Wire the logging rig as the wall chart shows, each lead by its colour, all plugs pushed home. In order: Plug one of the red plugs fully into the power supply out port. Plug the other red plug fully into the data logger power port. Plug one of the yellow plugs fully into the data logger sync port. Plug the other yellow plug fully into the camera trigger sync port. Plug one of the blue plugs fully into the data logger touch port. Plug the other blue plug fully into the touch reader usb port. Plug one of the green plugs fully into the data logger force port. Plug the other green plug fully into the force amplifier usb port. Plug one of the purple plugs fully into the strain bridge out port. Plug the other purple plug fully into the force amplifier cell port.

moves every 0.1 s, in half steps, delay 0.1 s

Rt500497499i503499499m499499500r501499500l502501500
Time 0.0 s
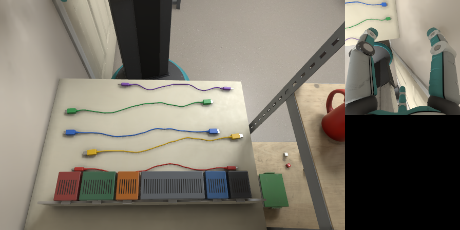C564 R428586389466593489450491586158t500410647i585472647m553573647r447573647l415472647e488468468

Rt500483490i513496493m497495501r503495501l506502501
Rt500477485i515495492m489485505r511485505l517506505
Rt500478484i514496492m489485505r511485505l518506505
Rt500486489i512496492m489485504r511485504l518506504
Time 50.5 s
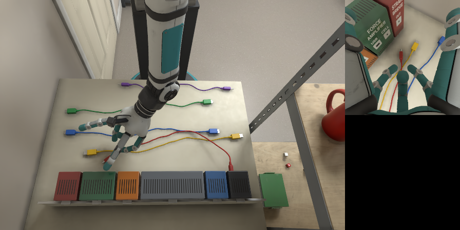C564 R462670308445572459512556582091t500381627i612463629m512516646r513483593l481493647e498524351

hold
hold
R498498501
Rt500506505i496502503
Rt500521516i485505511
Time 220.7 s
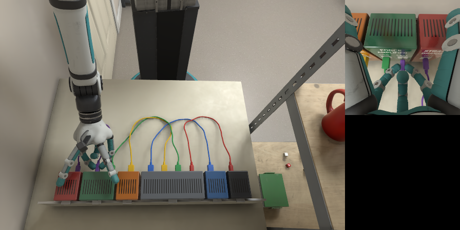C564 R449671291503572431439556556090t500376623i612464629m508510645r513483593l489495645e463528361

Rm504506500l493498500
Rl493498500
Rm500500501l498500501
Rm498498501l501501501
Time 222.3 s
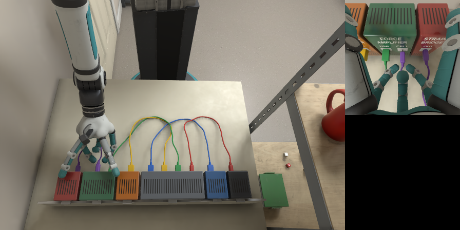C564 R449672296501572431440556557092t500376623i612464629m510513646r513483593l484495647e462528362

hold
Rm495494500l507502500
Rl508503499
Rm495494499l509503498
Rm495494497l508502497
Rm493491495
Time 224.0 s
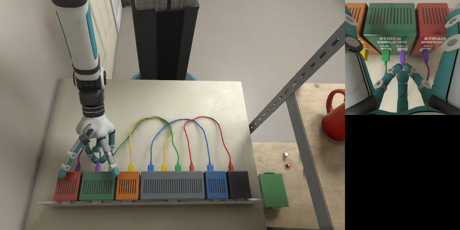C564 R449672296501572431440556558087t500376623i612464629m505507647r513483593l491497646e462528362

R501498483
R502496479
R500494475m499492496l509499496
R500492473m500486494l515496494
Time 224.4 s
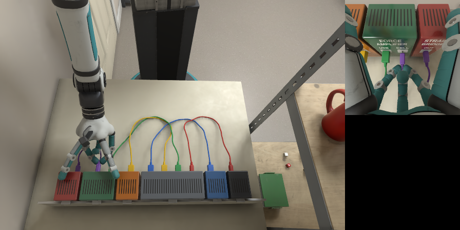C564 R449672295501573431441556558088t500376623i612464629m502511647r513483593l489501647e463528361

R500494475m501481491l516493493
R500496479m500481490l517493492
R498496482m500481490l518494491
R499494490m500481490l518494490
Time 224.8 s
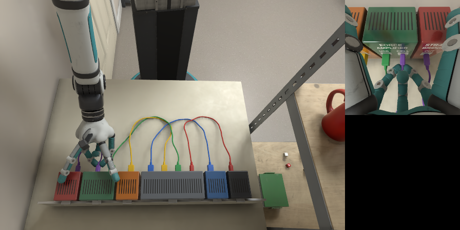C564 R450672293501573432441555559088t500376623i612464629m504509646r513483593l491498646e463529361

R499492496
R500492494
hold
hold
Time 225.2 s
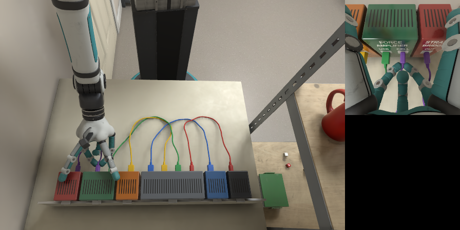C564 R450673294501573432441555558087t500376623i612464629m508505646r513483593l494494645e463529361

R499490490m504506501l493498501
hold
Rm505506501l493497501
Rm507505500l493496500
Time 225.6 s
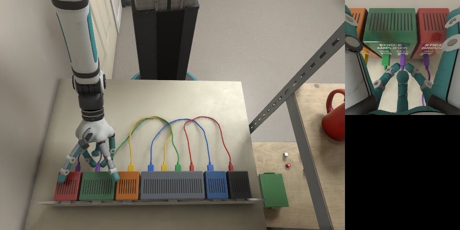C564 R449671292501572431440556558091t500375623i612464629m511510646r513483593l488493646e463528361

Rm503504499l495498499
Rm499502500l498502500
Rm496500501l500503501
Rm496499501l501504501
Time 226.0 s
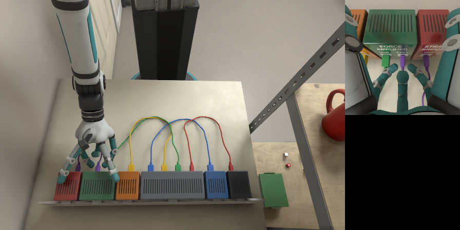C564 R449672292501572431440556557094t500376623i612464629m514514646r513483593l484491645e463528361

hold
hold
R502490506
R501480510m499500500
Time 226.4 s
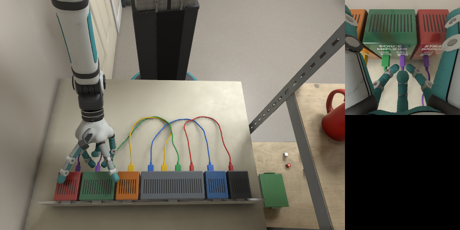C564 R449672292501572431440556557092t500376623i612464629m510513647r513483593l485495646e463528361

R505464517
R512450526
R530444530
R548444533498500501500
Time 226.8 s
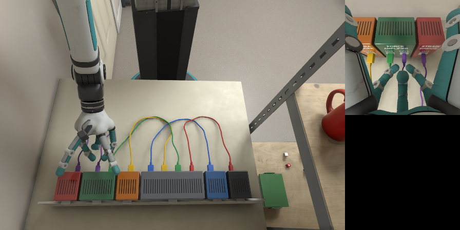C564 R451663297501572431440556557092t500376623i612464629m510513647r513483593l485495646e464521363

R564444536
R573444538
R575446537
R575446537497500499500
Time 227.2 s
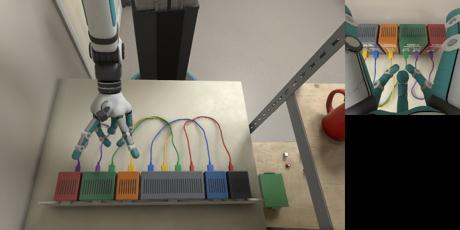C564 R465651304500571430440556557092t500376623i612464629m509513647r513483593l485495646e472508367

R572448536
R565452532
R548464525
R530478516
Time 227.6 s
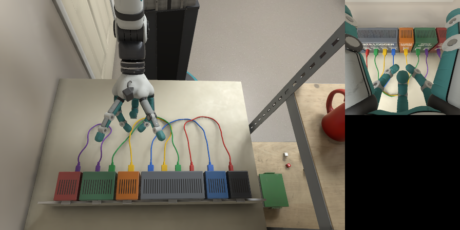C564 R480641311500571429441557557092t500375623i612464629m509513647r513483593l485495646e484497371

R513490508
R503496503
hold
hold
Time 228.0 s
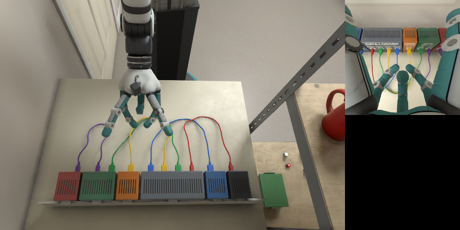C564 R483639312501571429441557557092t500375623i612464629m509513647r513483593l485495646e487494373

hold
hold
hold
hold
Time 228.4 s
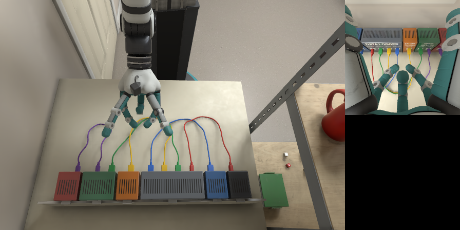C564 R483639312501571429441557557092t500376623i612464629m509513647r513483593l485495646e487494373

hold
R499498503
hold
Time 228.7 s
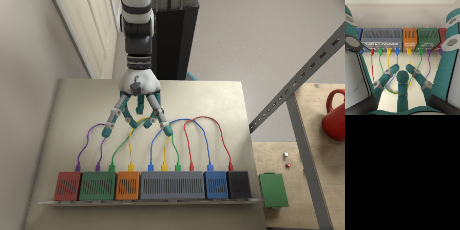C564 R483639312501571429441557557092t500375623i612464629m509513647r513483593l485495646e487494373

hold
hold
hold
hold
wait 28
done
